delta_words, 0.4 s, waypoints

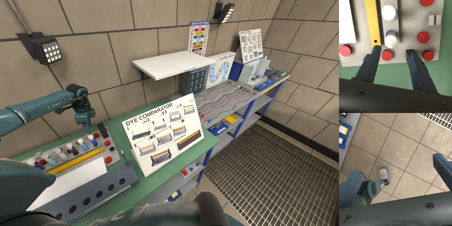R 400 575 -15, 8 94 32, 96 1 -28, 110. L -425 478 447, -16 99 -6, -32 1 95, 44. Base. Head 15 40. Camera 1439, 0 64 76, 100 0 0

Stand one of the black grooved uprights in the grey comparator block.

R right 0 L right 14 down 7 away 67 tipnear 1 ccw 16 tipleft 3 B500500500
